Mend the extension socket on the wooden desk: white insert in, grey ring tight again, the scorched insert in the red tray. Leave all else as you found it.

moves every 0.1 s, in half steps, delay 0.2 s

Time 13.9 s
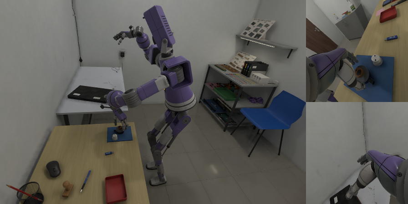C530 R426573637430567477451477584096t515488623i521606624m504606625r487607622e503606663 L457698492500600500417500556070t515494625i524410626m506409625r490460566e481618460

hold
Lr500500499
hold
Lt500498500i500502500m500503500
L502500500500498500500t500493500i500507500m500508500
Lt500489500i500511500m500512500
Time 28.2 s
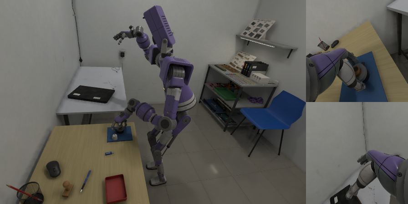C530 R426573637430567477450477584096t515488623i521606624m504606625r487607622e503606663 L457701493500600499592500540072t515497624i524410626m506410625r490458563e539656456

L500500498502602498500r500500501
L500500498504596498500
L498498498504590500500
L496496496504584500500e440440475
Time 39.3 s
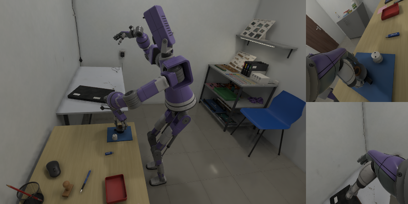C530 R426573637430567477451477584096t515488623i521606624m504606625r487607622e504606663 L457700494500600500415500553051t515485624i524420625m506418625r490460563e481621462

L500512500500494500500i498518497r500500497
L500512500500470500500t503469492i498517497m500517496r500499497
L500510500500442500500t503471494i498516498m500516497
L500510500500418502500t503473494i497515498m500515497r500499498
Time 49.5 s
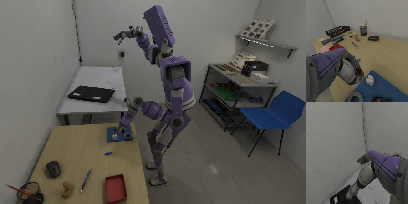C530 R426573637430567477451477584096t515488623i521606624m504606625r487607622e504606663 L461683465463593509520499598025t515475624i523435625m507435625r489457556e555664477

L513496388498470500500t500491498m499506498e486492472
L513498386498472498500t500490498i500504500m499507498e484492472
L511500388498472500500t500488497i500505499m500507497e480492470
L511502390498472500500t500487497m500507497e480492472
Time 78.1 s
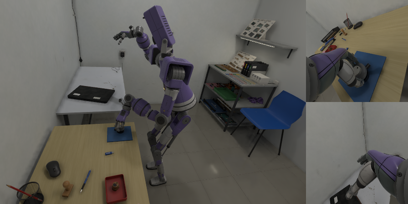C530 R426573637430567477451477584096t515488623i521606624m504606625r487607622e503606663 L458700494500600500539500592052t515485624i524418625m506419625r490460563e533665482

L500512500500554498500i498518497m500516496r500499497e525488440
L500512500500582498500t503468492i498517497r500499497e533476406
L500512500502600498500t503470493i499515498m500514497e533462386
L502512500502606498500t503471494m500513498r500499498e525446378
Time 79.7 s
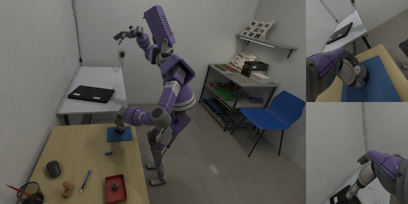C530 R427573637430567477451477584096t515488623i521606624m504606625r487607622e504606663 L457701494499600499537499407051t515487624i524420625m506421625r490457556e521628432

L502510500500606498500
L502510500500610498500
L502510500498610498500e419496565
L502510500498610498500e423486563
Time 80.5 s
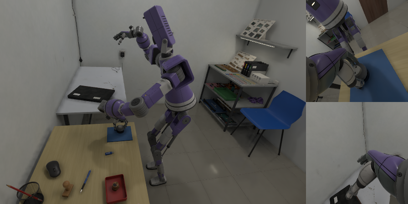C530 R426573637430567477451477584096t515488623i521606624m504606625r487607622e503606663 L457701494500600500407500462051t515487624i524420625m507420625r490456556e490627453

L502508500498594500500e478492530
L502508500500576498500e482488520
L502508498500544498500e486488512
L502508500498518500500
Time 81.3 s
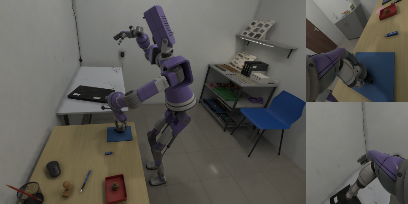C530 R427573637430567477451477584096t515488623i521606624m504606625r487607622e504606663 L458701494499600500417500556051t515487624i524420625m507420625r490456556e481622463

Lt500501500i500499500m500499500
Lt500501500i500498500m500498500
L500500500500494500500t500501500i500498500m500498500
L500500500500484500500t500501500i500497500m500498500
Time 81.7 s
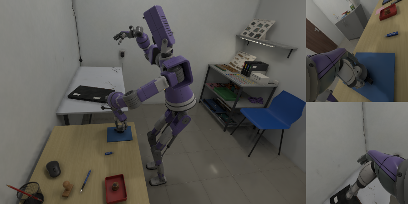C530 R426573637430567477451477584096t515488623i521606624m504606625r487607622e503606663 L458701494500600500417500556055t515489624i524419625m507419625r490456556e481622462

L500500500500464500500t500507500i500493500m500493500r500501503
L500500500500444500500t500508500i500493500m500493500r500503506
L502502500500420500500t500505500r500503507
L502502500500404500500i499498500r500501506e526510466
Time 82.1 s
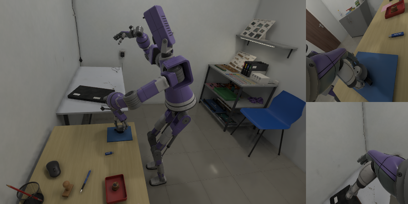C530 R426573637430567477451477584096t515488623i521606624m504606625r487607622e504606663 L458701494500600500410500544062t515492624i524415625m507416625r490457556e482622462

L500500500500396500500r500500504
L500500500500394502500
L500500500502394502500r500500502
L500500498502394500500e563504437
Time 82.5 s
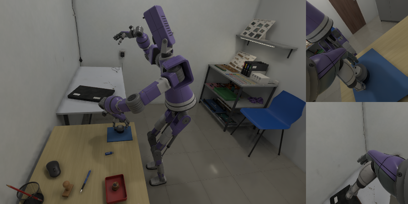C530 R426573637430567477450477584096t515488623i521606624m504606625r487607622e503606663 L458701494500600499402500478072t515497624i524410625m507411625r490459564e487625455

L500500498500392500500
L500500500500394502500
L502502500500392502500
L502500500502396502500e575488449
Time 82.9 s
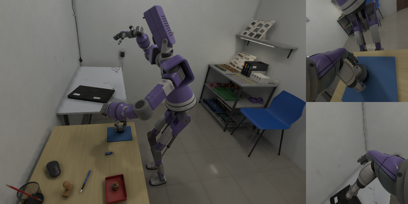C530 R426573637430567477451477584096t515488623i521606624m504606625r487607622e504606663 L458701494501600499447500415072t515497624i523410625m507411625r490459566e500626443

L502500500500402502500
L502500502500408502500e560496471
L502500504502414502500e568526489
L502500506502412502500e580554507
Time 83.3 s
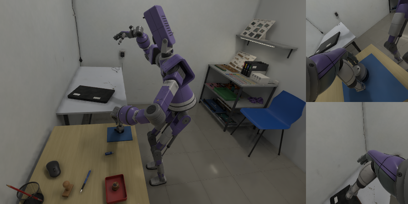C530 R426573637430567477451477584096t515488623i521606624m504606625r487607622e504606663 L458701494501600499523498403072t515497624i523410625m507411625r490459566e516624432

L500500504500412504500e582572527
L500500502498408504500
L500500500496402502500
L498498500498394502500
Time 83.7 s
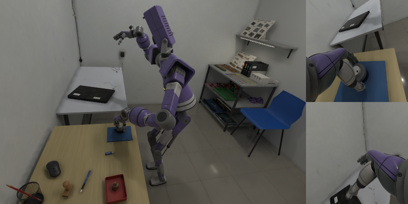C530 R426573637430567477450477584096t515488623i521606624m504606625r487607622e503606663 L458701495501600501578499437072t515497624i523410625m507411625r490459566e531634433

L498498500498392504500
L498498500496392502500
L500498502496392500500
L500500502496394500500
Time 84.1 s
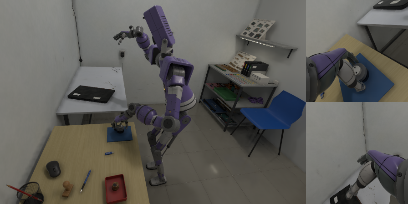C530 R426573637430567477451477584096t515488623i521606624m504606625r487607622e503606663 L458701494501600501600499507072t515497624i523410625m507411625r490459566e541651448

L500500502496396500500
L502498504496414500500e461524594
L500498504496436500500
L500498502498466500500e476502530
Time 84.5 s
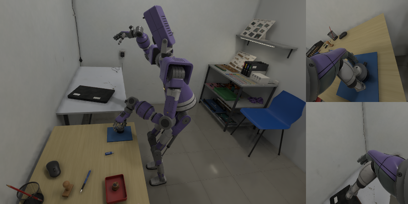C530 R426573637430567477451477584096t515488623i521606624m504606625r487607622e503606663 L458701494500600501564499576072t515497624i523410625m507411625r490459566e539664474

hold
L500500500498498500500
hold
hold
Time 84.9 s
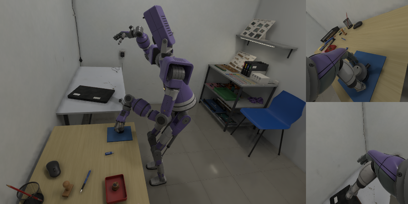C530 R426573637430567477451477584096t515488623i521606624m504606625r487607622e503606663 L458701494500600501539500592072t515497624i523410625m507411625r490459566e534665482

Lt500496500i500503500m500503500
L498500500500498500500t500491500i500508500m500509500
Lt500488500i500512500m500512500
L498500500500502500500t500494500i500507500m500506500
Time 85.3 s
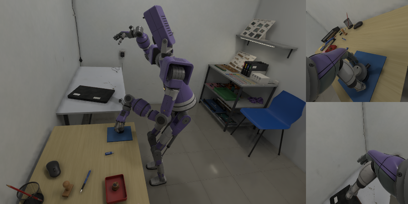C530 R426573637430567477451477584096t515488623i521606624m504606625r487607622e504606663 L458701494500600500538500592070t515496624i523411625m507411625r490459566e533665482

Lt500494500i500501500r500500499
Lt501480497i500506499m500507498r500500497
Lt502468493i499513498m499514496
Lt502468493i499514498m499515496r500500497
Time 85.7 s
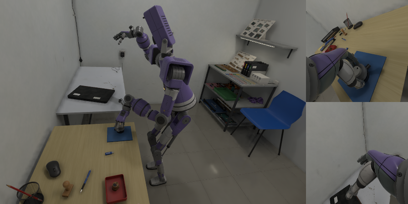C530 R426573637430567477451477584096t515488623i521606624m504606625r487607622e504606663 L457701494500600500539500592055t515489624i523419626m507419625r490459566e533665482

L500506500t503466491i498519497m500520495r500500497
L500512500500504500500m500520495r500500497
L502512500500526498500i498518497r500500497
L502510500500554498500t503467492i498517498m500518496r500500497
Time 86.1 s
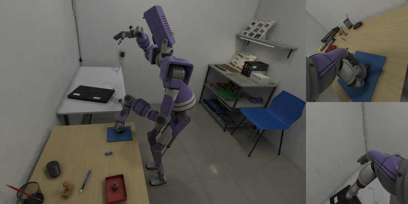C530 R426573637430567477451477584096t515488623i521606624m504606625r487607622e503606663 L457701494500600500539500592051t515485624i524420625m506419625r490459562e533665482

L500512500502582498500t502469493i499516498m500517496e533478408
L502512500502600498500t502471494i499515498m501516497r500499498e531462384
L502510500502608498500t502473494i499513498m501514497r500499498e525446376
L502512500502608498500t502474495i499512498e511432380
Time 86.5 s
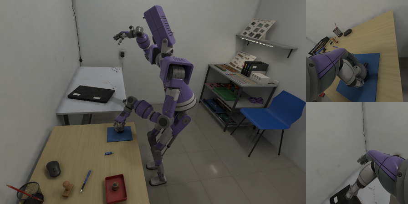C530 R427573637430567477451477584096t515488623i521606624m504606625r487607622e504606663 L457701494500600500569500573051t515486624i524421625m505420625r490459558e538663471

L502512500502608498500t503475496i499511499m500513498r500499499e495422390
L504512500502608498500t503475496i499510499m500512498e479416402
L504512500502604498500r499499499
L504512498502602496500t503472495m500513498
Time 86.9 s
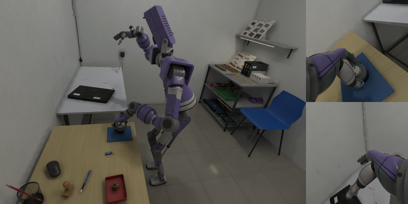C530 R427573637430567477451477584096t515488623i521606624m504606625r487607622e504606663 L457701494500600499600500501051t514487624i524421625m506420625r490458556e539649446

L504512498502594496500t504470494i498512499m500514497
L504510498502588498500t504468493e430436473
L504510498502586498500i498513498e424444487
L502512496502586496500
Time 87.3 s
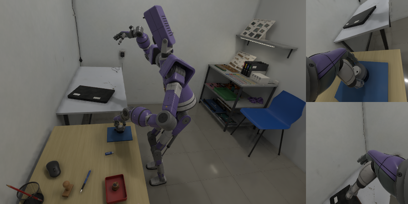C530 R427573637430567477451477584096t515488623i521606624m504606625r487607622e504606663 L457702495500600499574499433051t515487624i524421625m506421625r489457555e529633432

L502510498502588496500
L502510498502594498500t501470494
L502510500500604498500
L502510500500608498500e419506557
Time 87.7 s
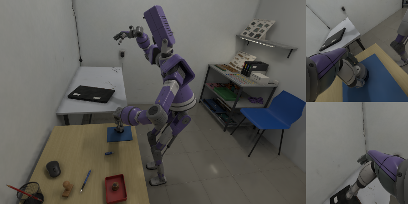C530 R427573637430567477451477584096t515488623i521606624m504606625r487607622e504606663 L457702494500600500519500402051t517487624i523421625m506421625r489457555e516626432

L502510500500608498500e417500563
L502510500500608498500t500471494i499513498e423498567
L502508500498608498500
L502508500498608500500
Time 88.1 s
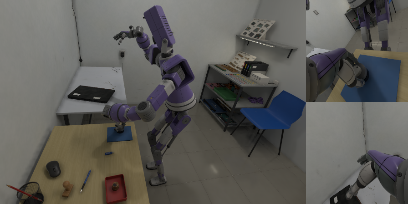C530 R426573637430567477451477584096t515488623i521606624m504606625r487607622e504606663 L457702494500600500444500417051t516487624i523421625m506421625r489457555e500627443

L502508500500608500500
L500508500500610498500e457490554
L500508500498608498500t499472494m501513497e464486546
L500508500498596498500e474488532
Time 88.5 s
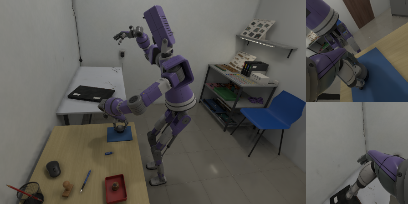C530 R426573637430567477451477584096t515488623i521606624m504606625r487607622e504606663 L457702494499600501402499482051t516487624i523421625m506421625r489457555e487626456

L500508500498576500500e484492520
L502508500500546500500e492496512
L502508500500518498500
hold
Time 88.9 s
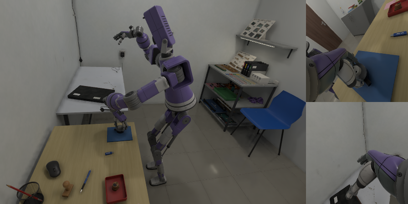C530 R426573637430567477451477584096t515488623i521606624m504606625r487607622e503606663 L457702494500600500413500549051t514487624i524421625m506420625r489457555e481623462

hold
L502500500t501476496i499511499m500512498
L502494498t500490499i499504500m500505499
L502494498t500501500i499500500m500500499
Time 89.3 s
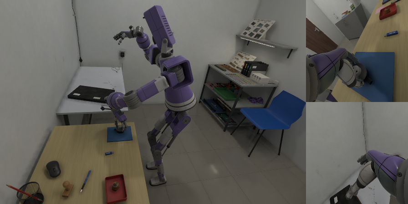C530 R426573637430567477451477584096t515488623i521606624m504606625r487607622e504606663 L457702494500600500417500555051t514487624i524421625m506420625r489457555e481622463

Lt500501500i500499500m500499500
L500498500500494500500t500501500i500498500m500499500
L500500500500484500500t500501500i500498500m500498500
L500500500500464500500t500504500i500496500m500496500r500500501
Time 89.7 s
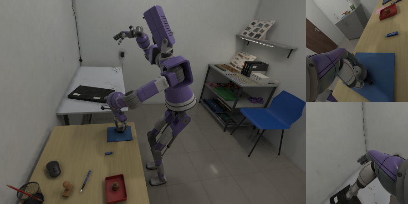C530 R426573637430567477451477584096t515488623i521606624m504606625r487607622e503606663 L458701494501600500417500556055t514489624i524419625m506419625r489457555e481622462

L500500500500444500500t501509500i500492500m500491500r500502505
L502502500500422500500t501507500m500494500r501503506
L502502500500404500500t501503500m500497500r501502507
L500500500500396502500r500500505e534510456
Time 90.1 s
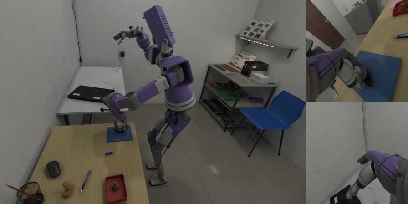C530 R426573637430567477451477584096t515488623i521606624m504606625r487607622e504606663 L457701494500600500405500532065t514493624i524414625m506413625r489458557e483623461

L500500500500394502500r500500504
L500502500500396500500
L502502500502394500500e563506437
L500500500502394502500
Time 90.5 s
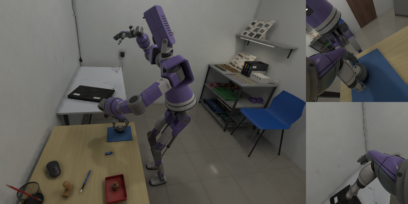C530 R426573637430567477451477584096t515488623i521606624m504606625r487607622e504606663 L457701494500600499409500459071t515497624i524410625m506410625r490460565e490626452

L500500500500392502500
L502500500500396502500
L502500500500394502500e577488447
L502500500500400502500
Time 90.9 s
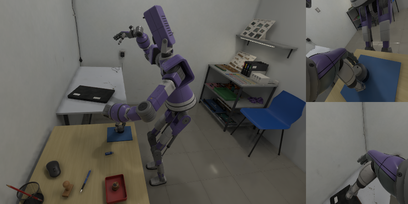C530 R426573637430567477450477584096t515488623i521606624m504606625r487607622e504606663 L457701494501600499465499406071t515497624i524410625m506410625r490460566e505627439

L502502502502410502500e560496471
L502502504502412502500e568524489
L502500506500412502500e580552507
L502498504500412502500e582572527
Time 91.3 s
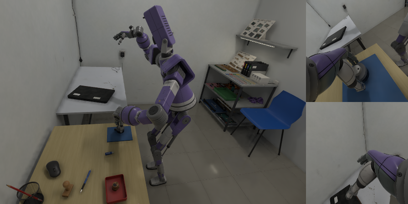C530 R426573637430567477450477584096t515488623i521606624m504606625r487607622e503606663 L458701494501600499546499411071t515497624i524410625m506410625r490460566e523627430

L500500502498406502500
L498500500496400504500
L496498502496394504500
L498498500498394504500
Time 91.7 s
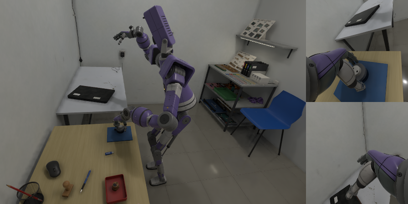C530 R426573637430567477450477584096t515488623i521606624m504606625r487607622e503606663 L458701494502600500587498451071t515497624i524410625m506410625r490460566e535638435

L500498500498392502500
L500498502496392502500
L500500502496394500500
L500500504496396500500
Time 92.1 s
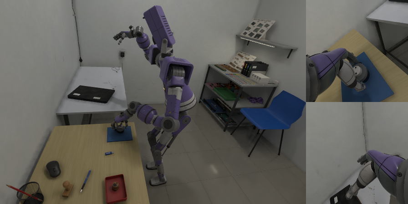C530 R426573637430567477451477584096t515488623i521606624m504606625r487607622e503606663 L457701494501600502596499528071t515497624i524410625m506410625r490460566e542655454

L502500504496412500500e461524598
L502498504496434500500e459508560
L500498502498464500500
hold
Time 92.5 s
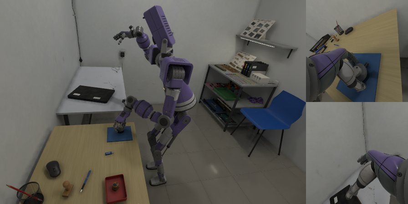C530 R426573637430567477451477584096t515488623i521606624m504606625r487607622e503606663 L458701494500600501553499585071t515497624i524410625m506410625r490460566e537665478

hold
hold
Lt500496500i500504500m500503500
L500498502500498500500t500490500i500509500m500509500
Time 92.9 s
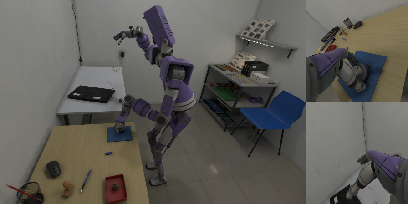C530 R426573637430567477451477584096t515488623i521606624m504606625r487607622e504606663 L458701494500600500538500592071t515497624i524410625m506410625r490460566e534665482

Lt500487500i500512500m500512500
L500498500500500500500t500497500i500501500m500501500
Lt501488499i499505500m500504499r500500499
L498500500500502500500t502474496i499511499m500510498r500500497
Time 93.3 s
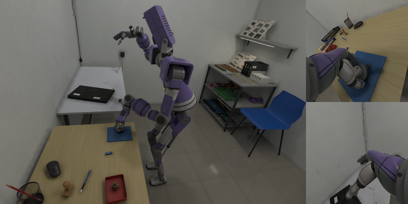C530 R426573637430567477451477584096t515488623i521606624m504606625r487607622e504606663 L458701494500600500538500593055t515488624i524419625m506419625r490460566e533665483

Lt502467492i499517497m499516496
L500502500t502469493r500500497
L500506500t502466491i498521496m500518495r500500497
L500512500500504500500i498520497m500518496
L502512500500526498500t503467491m500517496r500500497
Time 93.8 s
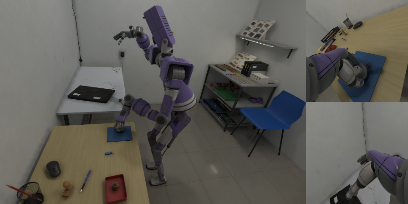C530 R426573637430567477451477584096t515488623i521606624m504606625r487607622e504606663 L457701494500600500539500592051t515485624i524419625m506419625r490460563e533665482

L502512500500552498500t503468492i499518498m500516497
L502512500500576498500t503469493m500515497r500499497e531480414
L502512500500594498500t502470493i499516497m500514497e531466388
L502512500502602498500t503472494i499515498m500513498e525452382
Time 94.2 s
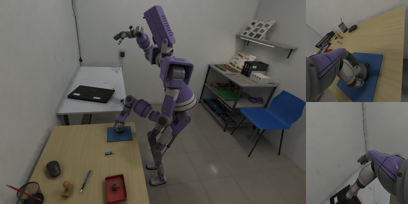C530 R427573637430567477451477584096t515488623i521606624m504606625r487607622e504606663 L457701494500600500555500584051t515486624i523420625m506420624r490460559e536664477

L502512500502606498500t503473494m500512498r500499499e515438384
L502512502502604498500t503473495i499514499e501428392
L504512502502604498500t503474495i499513499m500511498r500499499e485422404
L504512502502606498500t503473495r500499499e469418416
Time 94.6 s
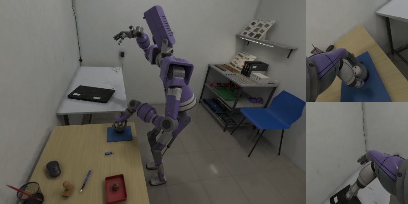C530 R427573637430567477451477584096t515488623i521606624m504606625r487607622e503606663 L457701494500600499597500525051t514486624i524420625m506420625r490459557e540654453

L504512502502602496500
L504512500502598496500
L504512500504592496500e434436469
L504512500504588498500t504472494i499514498e424440483
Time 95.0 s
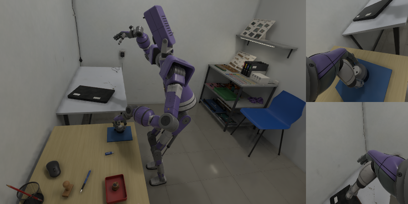C530 R427573637430567477451477584096t515488623i521606624m504606625r487607622e504606663 L457701495500600498587499451051t514487624i524420625m506420625r490457556e534638435

L504512498502586498500e430462499
L504510498500588498500
L504510500500596496500t503470494i498515498m500513498
L504510500500604496500
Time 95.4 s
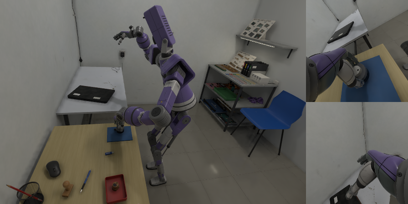C530 R426573637430567477451477584096t515488623i521606624m504606625r487607622e504606663 L457701494499600500539500408051t515487624i524420625m506421624r490457556e519625431

L504510500500606498500
L504510500500604498500
L504510500500606498500e423498565
L504510500498600498500t502471494i499514498m501511498e429494563
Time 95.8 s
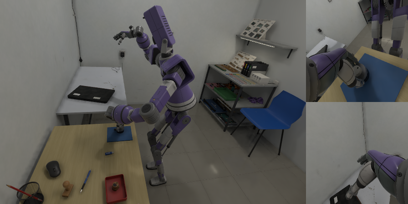C530 R426573637430567477451477584096t515488623i521606624m504606625r487607622e503606663 L457702494499600500468500405051t515486624i523420625m506421625r490457556e506627439

L504510500498582498500e447496551
L504510500498566498500
L504510498498560498500t501472495
L502512498498556498500
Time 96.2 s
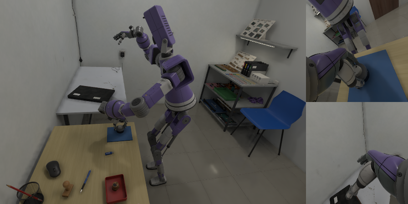C530 R426573637430567477451477584096t515488623i521606624m504606625r487607622e504606663 L457702495499600501414500448051t516487624i523420625m506421625r490457556e492626451

L502512498500554498500
L502512498500554500500
L502514498500554500500
L502514500498554500500t501471494m500512498e482494524
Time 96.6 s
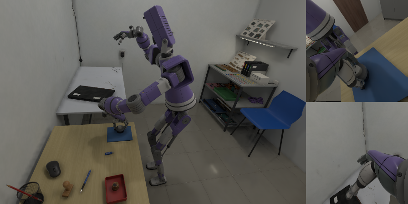C530 R427573637430567477451477584096t515488623i521606624m504606625r487607622e503606663 L457702494500600500401500488051t515487624i523420625m506421625r490457556e486625457

L502514500498556500500t501470494i499515498
L502516498500556498500
L502516498500556498500t500469493
L500516498500546500500
